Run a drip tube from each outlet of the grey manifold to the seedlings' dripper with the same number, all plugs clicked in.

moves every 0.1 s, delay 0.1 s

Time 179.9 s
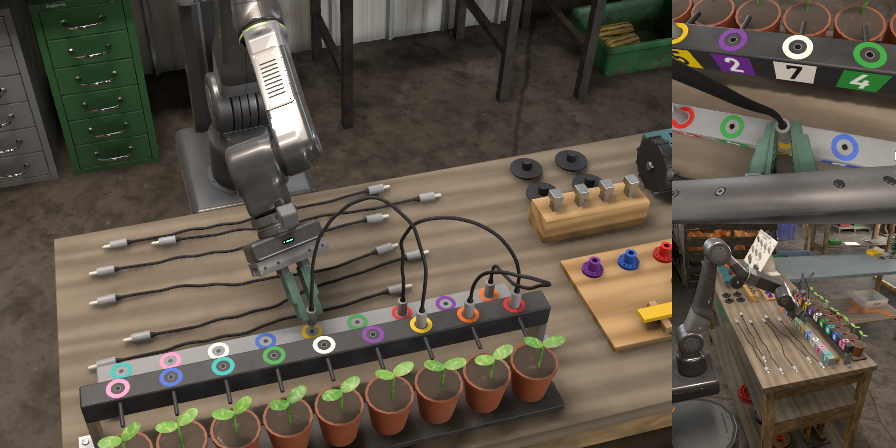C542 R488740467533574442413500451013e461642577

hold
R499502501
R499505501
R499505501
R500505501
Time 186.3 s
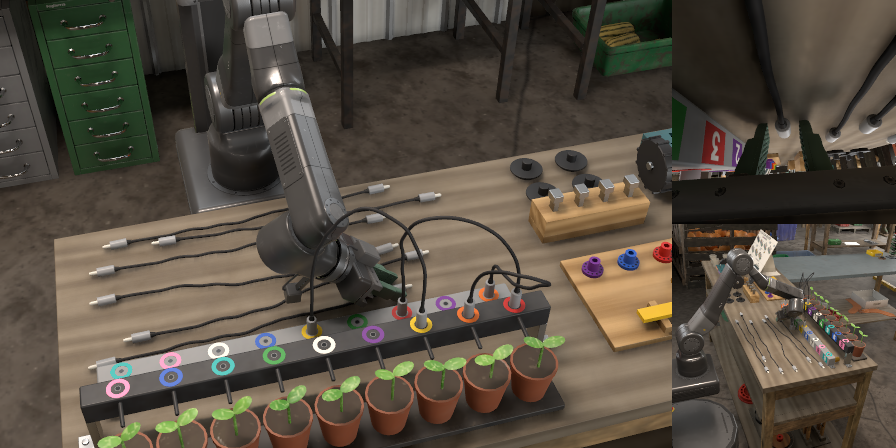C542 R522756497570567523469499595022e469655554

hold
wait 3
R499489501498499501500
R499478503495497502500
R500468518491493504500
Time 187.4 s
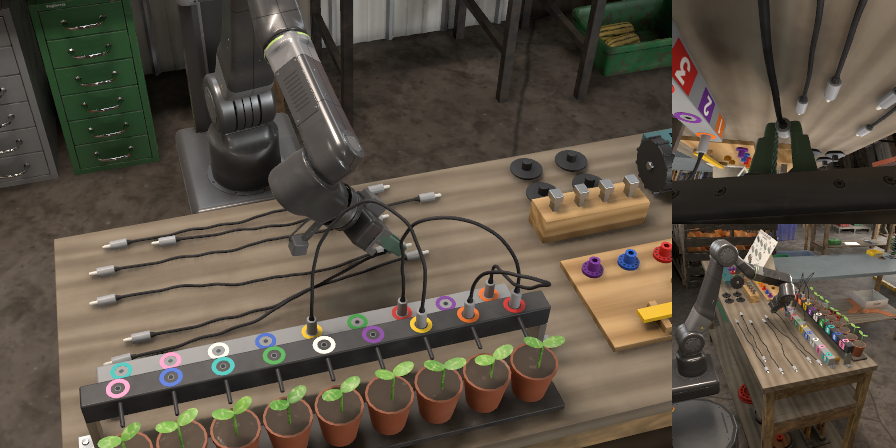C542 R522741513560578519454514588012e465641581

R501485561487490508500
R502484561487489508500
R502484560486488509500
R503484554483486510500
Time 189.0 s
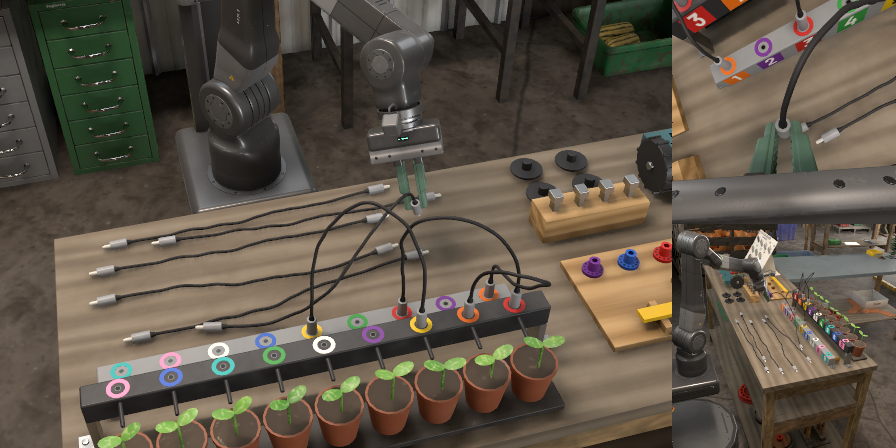C542 R530729506517588455402518498012e469638596

R514509437485489508500
R516516451485490507500
R516521469487491506500
R510521486491493504500
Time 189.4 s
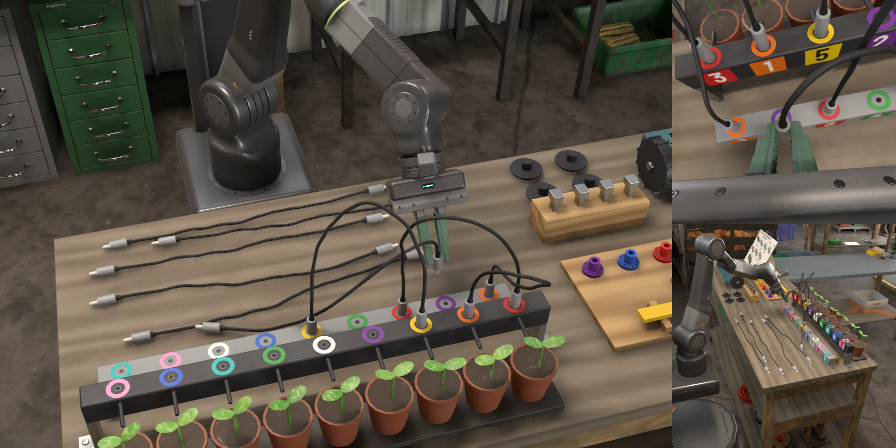C542 R537734483516578440402504480012e481644582

R503516496495496502500
R499509500
hold
R498499500
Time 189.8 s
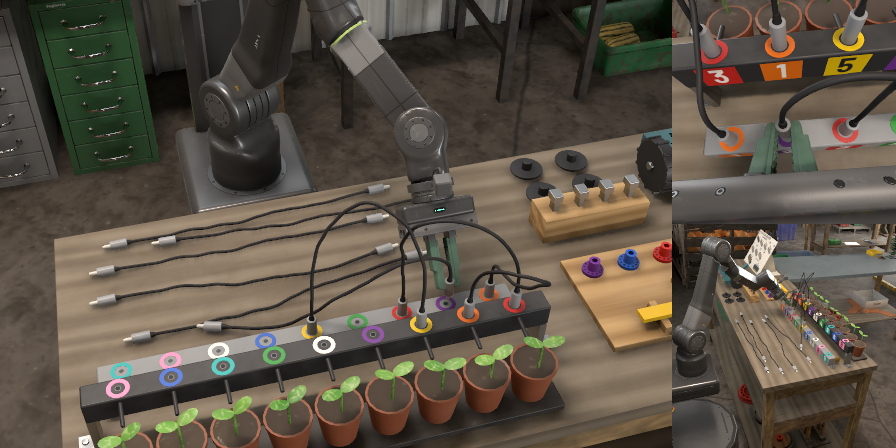C542 R539740481517575436403500475012e483646580

hold
hold
hold
R498502500499500500500
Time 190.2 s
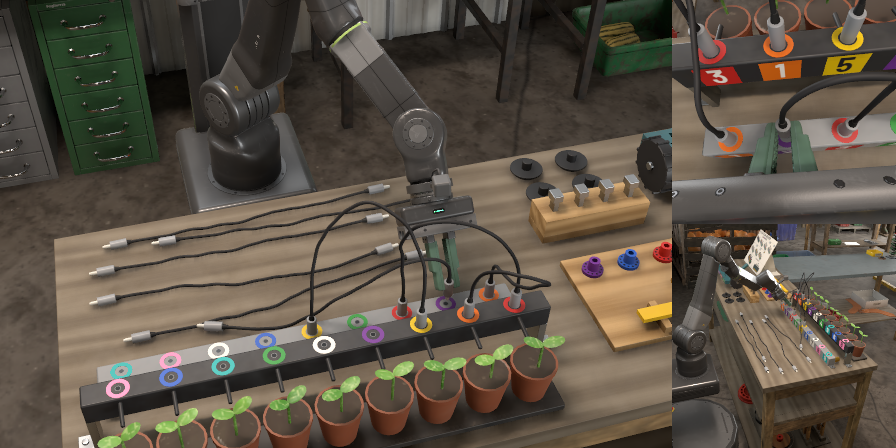C542 R539740481517575436403500475012e483646580

R498504500498499501500
R498505500
R499505500
R499507501
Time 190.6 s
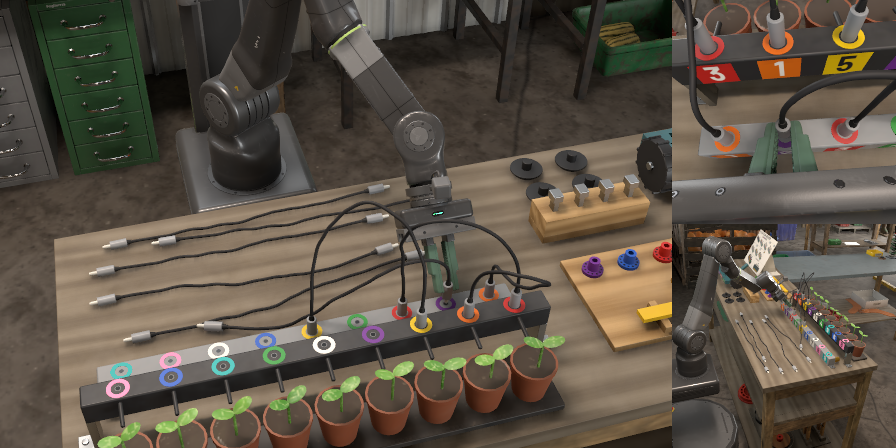C542 R539742481517574434403499474012e484647579

R499509501
R499513500501501500500
R499517500502501500500
R499519500503500500500
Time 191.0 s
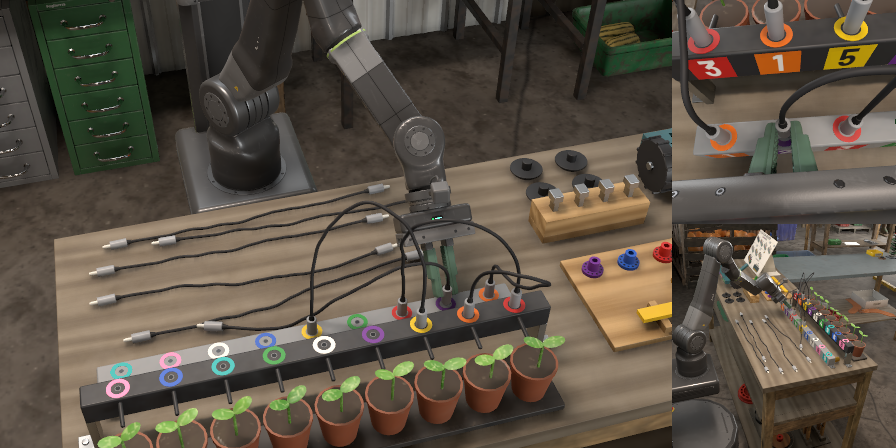C542 R539744481517573434403499475012e484647577

R499522500
R499518500
R499517500
R499508500503500501500
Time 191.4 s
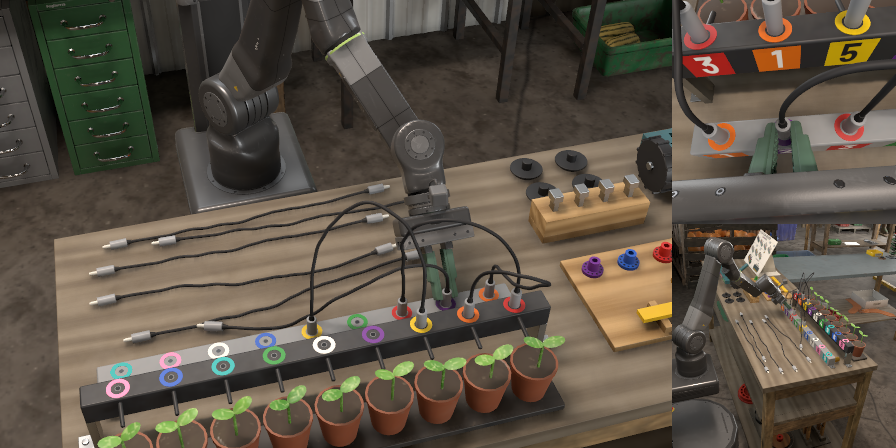C542 R539745481517573433403500475012e485648576

R499499501502500501500
R499497501
hold
hold
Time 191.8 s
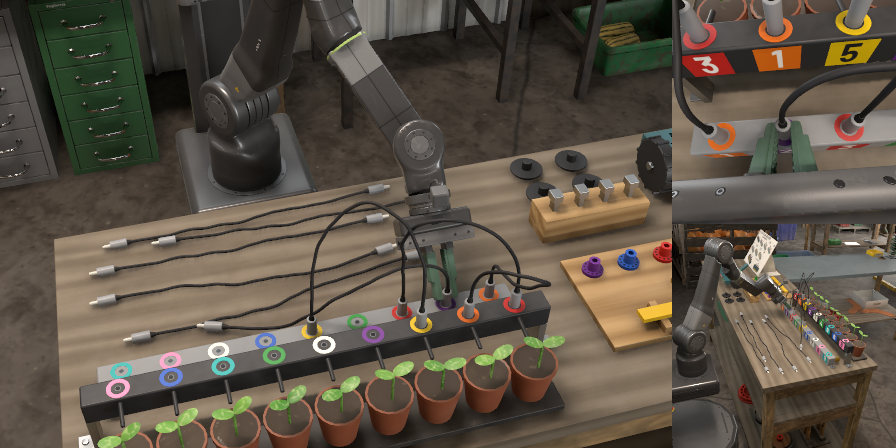C542 R539745481517574435403499475012e485647577

R499497501499500500518
hold
hold
hold
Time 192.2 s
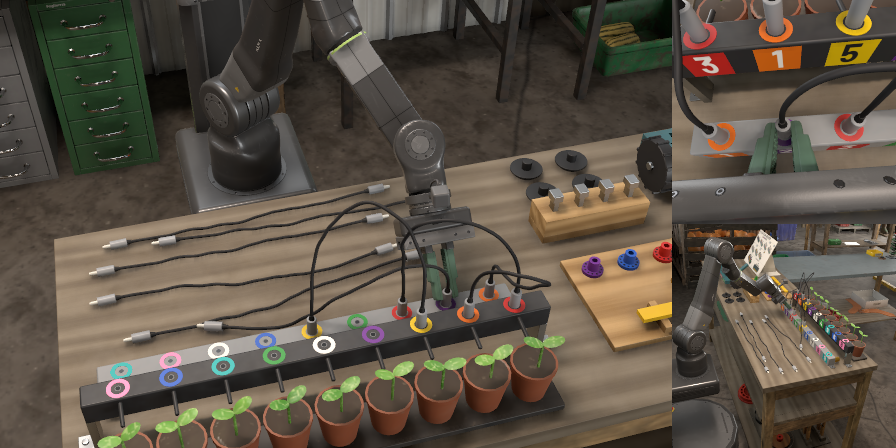C542 R539745481517573434403499475030e484647577

R499499502
R497493509502499501500
R496487520504498504500
R498487539507494509500
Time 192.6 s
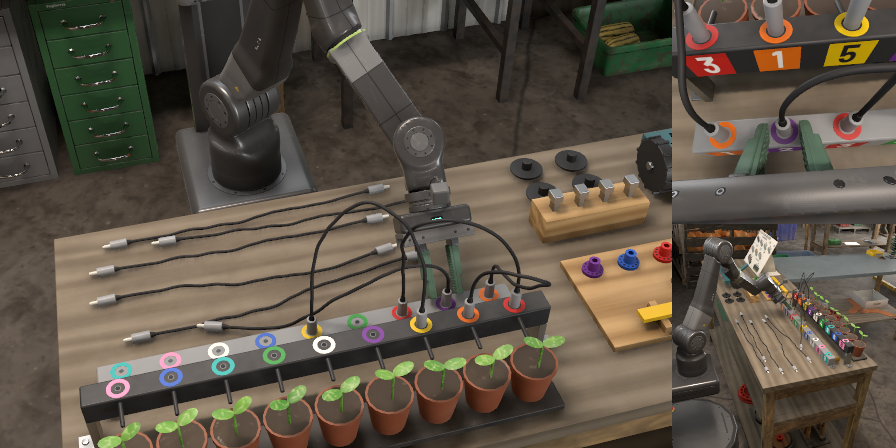C542 R538743483516575436404498474030e483645581

R500493554511490513500
R491500555515487517500
R477504549518485520500
R459503538520484521500
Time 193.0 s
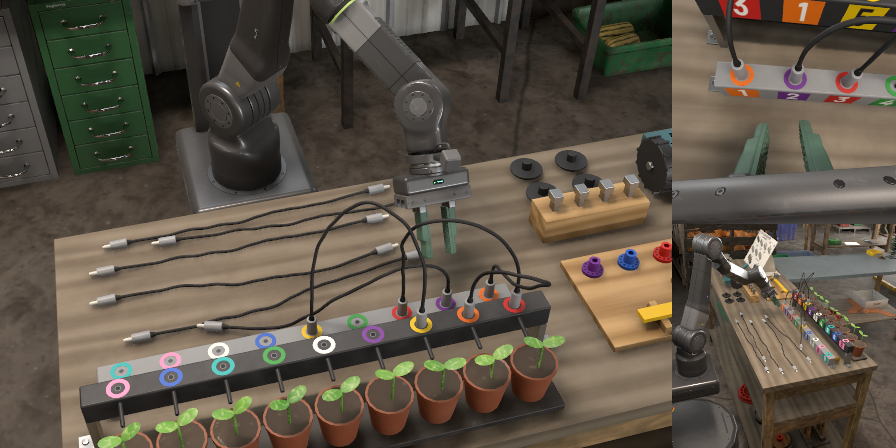C542 R535741504508587451411484457030e478641591

R445499527520485521500
R435496516518486520500
R430494508517486519500
R428495500517487519500
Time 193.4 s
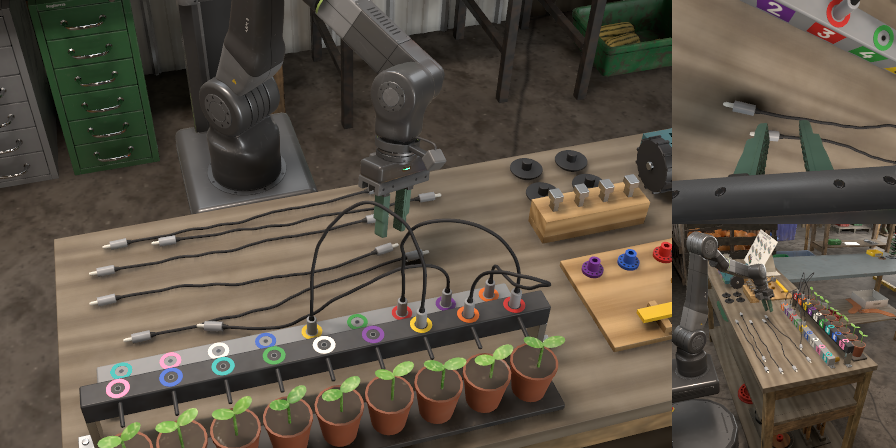C542 R511740514489596476430475434030e470639593

R428495493516487519500
R430497484516486520500
R433498475517486520500
R438501466517486520500
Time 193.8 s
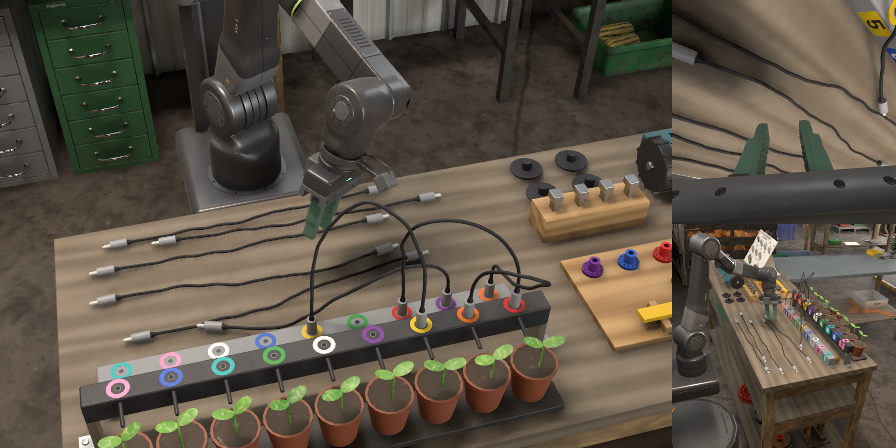C542 R485738511468595491449476417030e468640588

R442502459516486520500
R448504453515487520500
R453507450515487519500
R462513455513488517500
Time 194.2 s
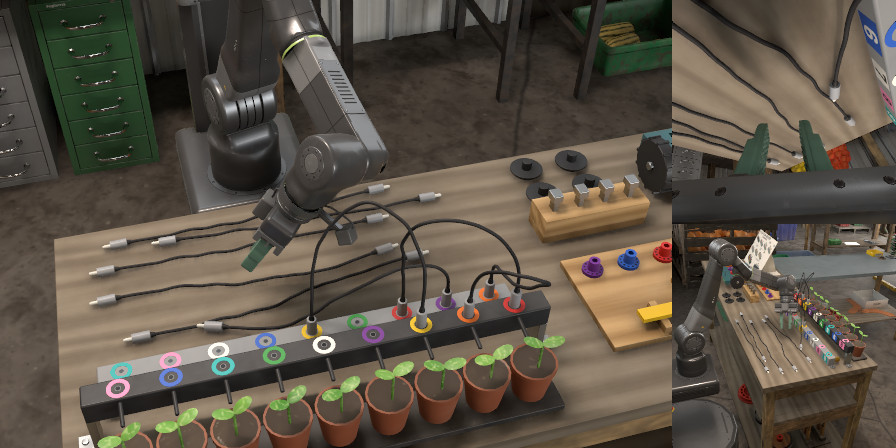C542 R459740491441580505476489404030e473650562

R472518463511490514500
R484519478507493510500
R493518491503496506500
R498510499
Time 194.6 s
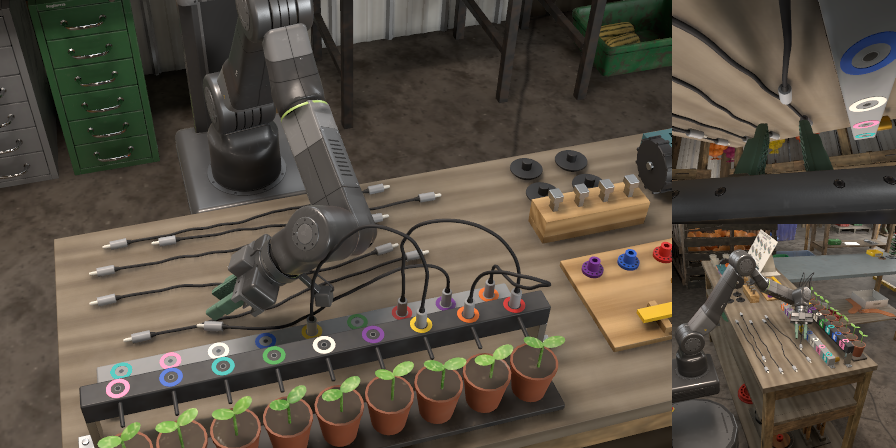C542 R450746478428569508489500401030e475659550

hold
R499500500500500500500
hold
hold
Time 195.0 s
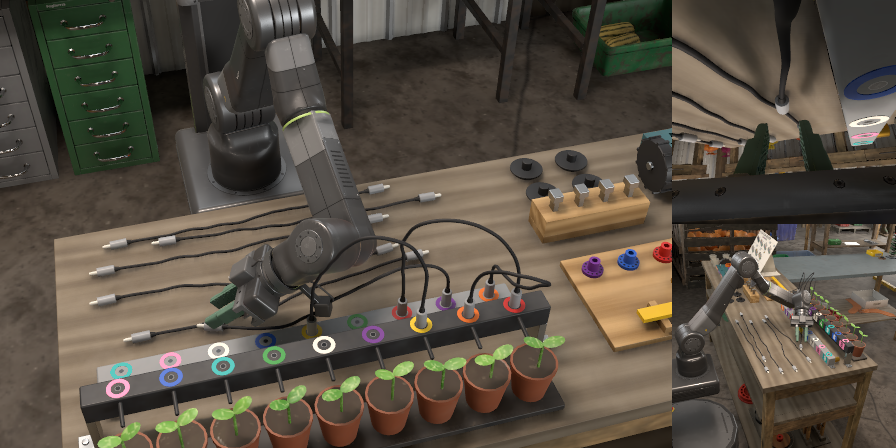C542 R450749478426567507490500400030e476660548

hold
R498503501499501497500
R497508501498503495500
R497512502
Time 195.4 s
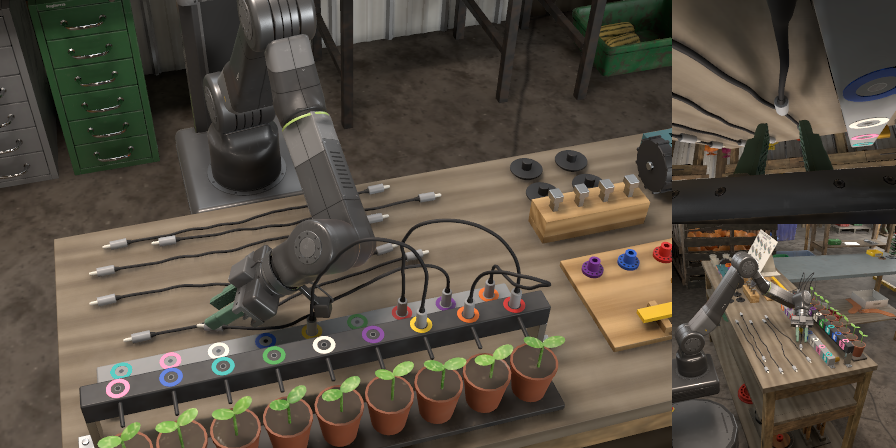C542 R449750478428569508489500401030e475660548

R499515501500501498500
R500512501
R500507501500500500500
hold
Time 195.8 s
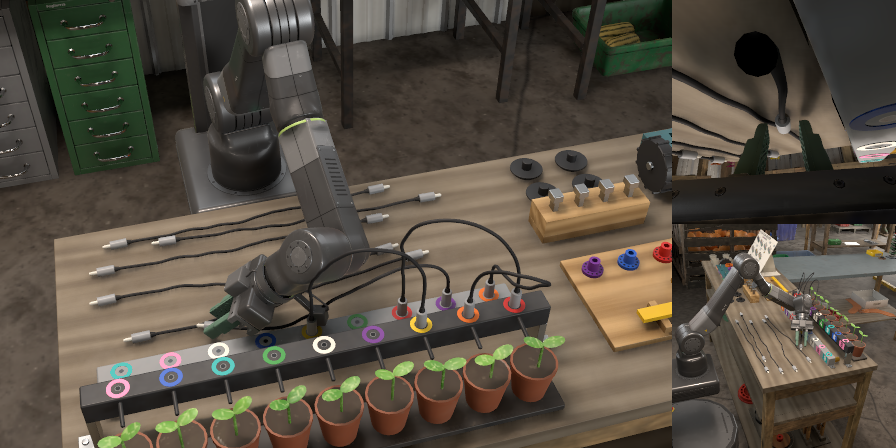C542 R449755478430571509487500401030e475662546

hold
R500502501500500500470
hold
hold
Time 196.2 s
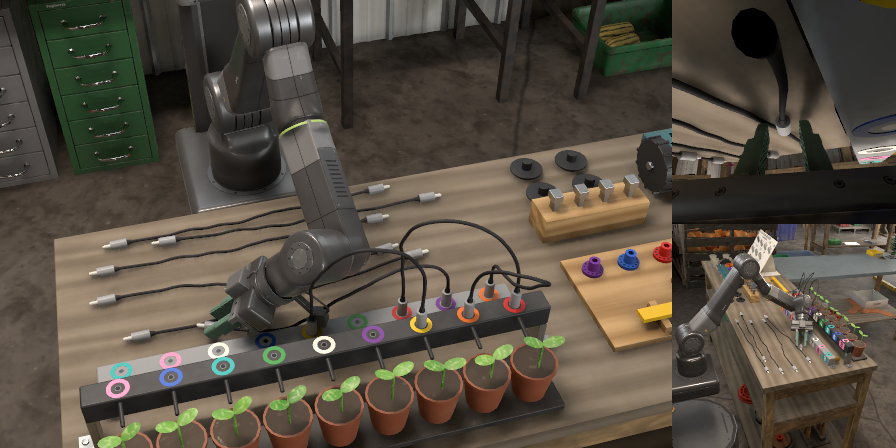C542 R449755478429570509488500401030e476662546

hold
hold
hold
hold
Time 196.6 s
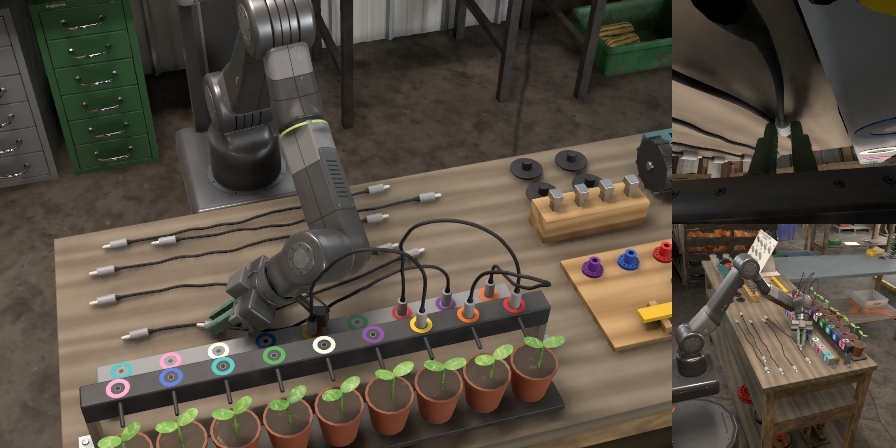C542 R449755478429570509487500401013e476662546

hold
hold
hold
hold
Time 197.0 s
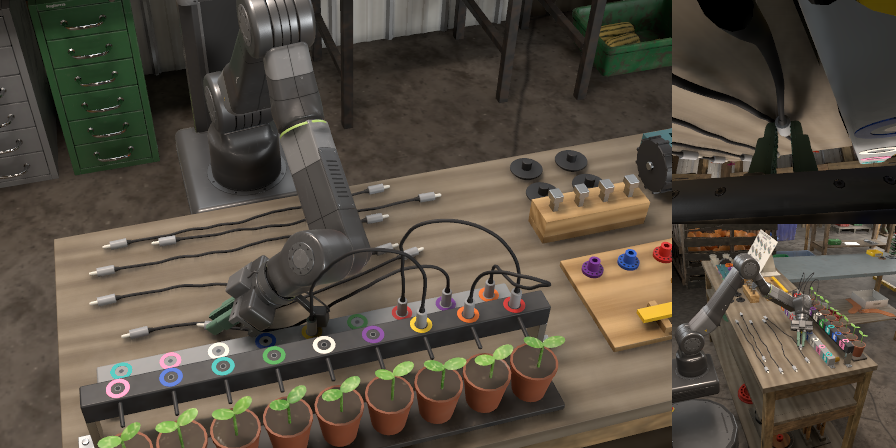C542 R449755478429570509487500401013e476662546

hold
hold
hold
hold
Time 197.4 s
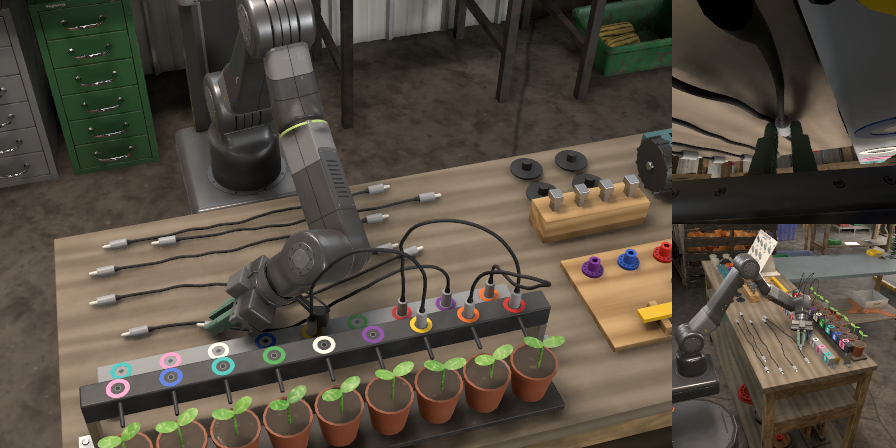C542 R449755478429570509487500401013e476662546

hold
hold
hold
hold
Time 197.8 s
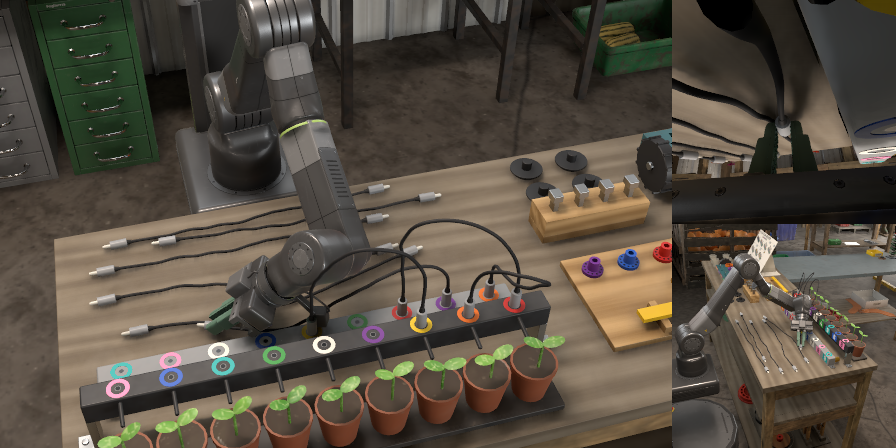C542 R449755478429570509487500401013e476662546

hold
hold
hold
hold
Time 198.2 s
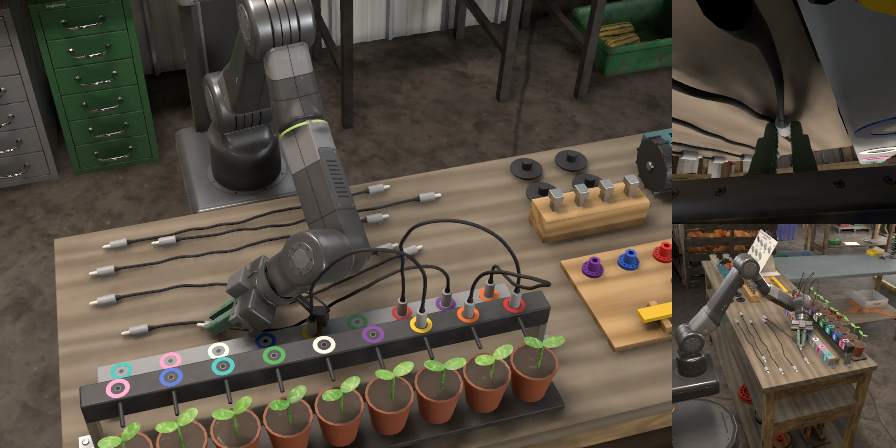C542 R449755478429570509487500401013e476662546

hold
hold
hold
hold
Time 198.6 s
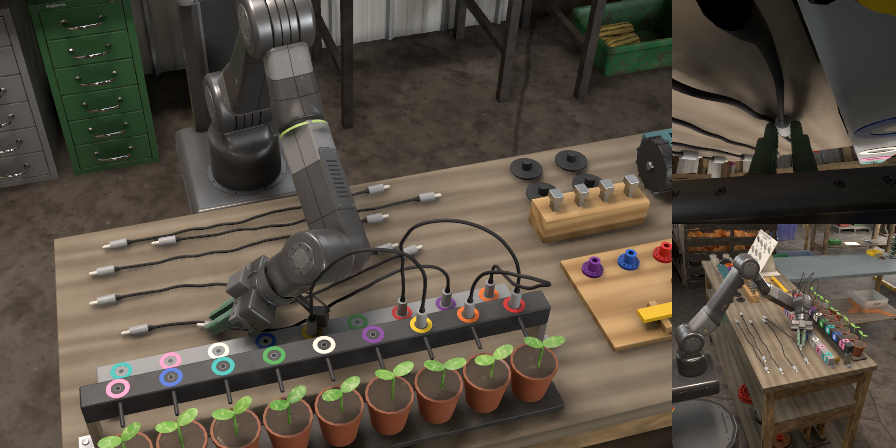C542 R449755478429570509487500401013e476662546

R499491500499500497500
R501479498499500494500
R510465491498499488500
R522457483498499481500
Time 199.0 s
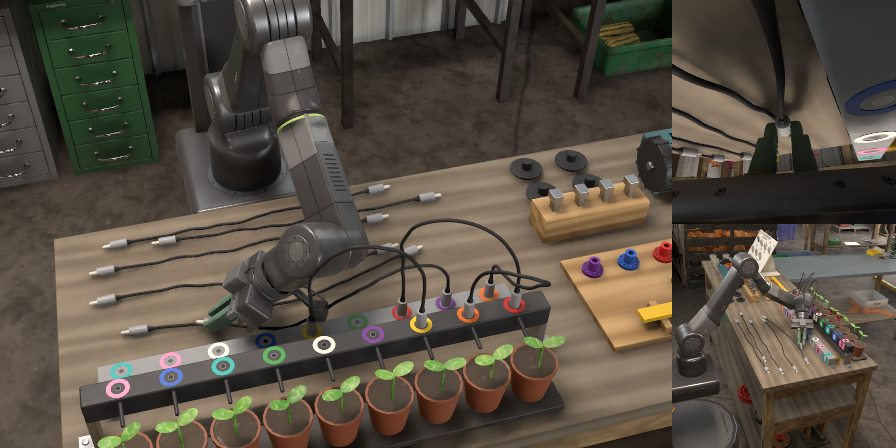C542 R449752477432573509487500401013e474660548

R534458474498498475500
R542465466498498472500
R546468463498498470500
R547469463497498469500
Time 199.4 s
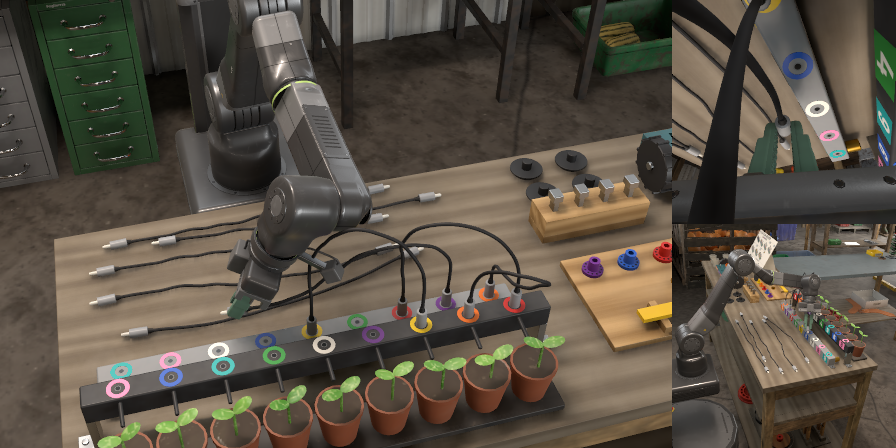C542 R465733465466594505490502400013e471658550

R547470465497498469500
R547472469497498469500
R546476475497498469500
R546480482497498468500
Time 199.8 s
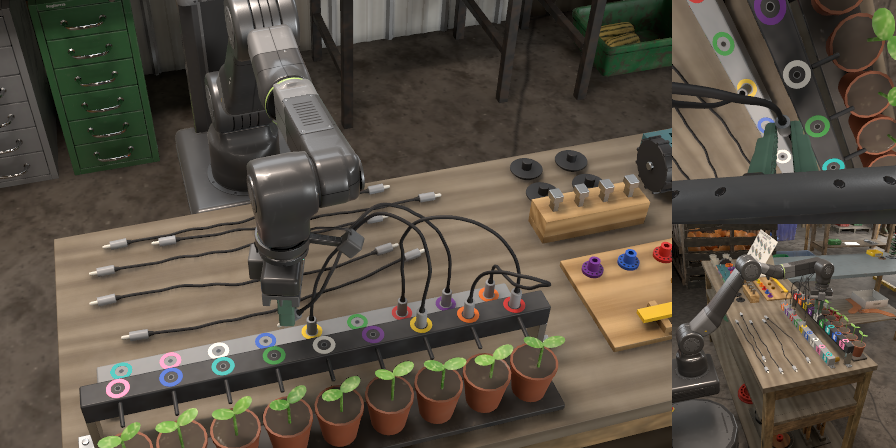C542 R486721450510599501495502400013e470664542

R545486493498498468500
R543493503498498469500
R535506512498499473500
R524518517499500479500
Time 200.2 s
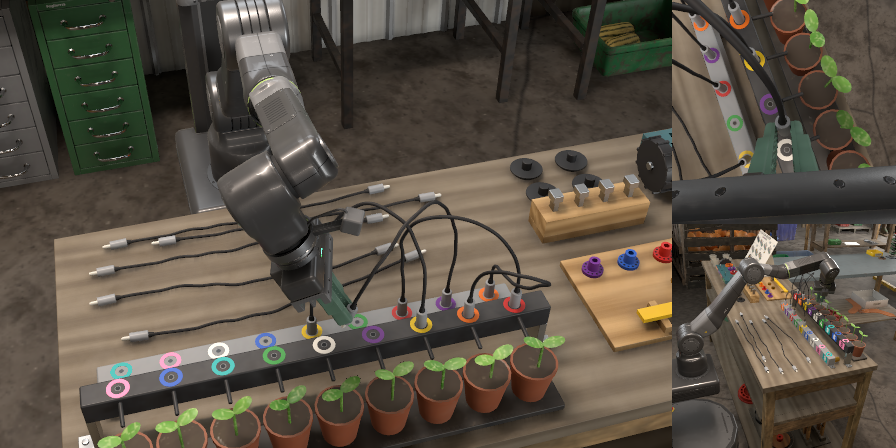C542 R505716449553585500499500400013e466662543

R512520513499500487500
R504517506500500493500
R500510502
hold
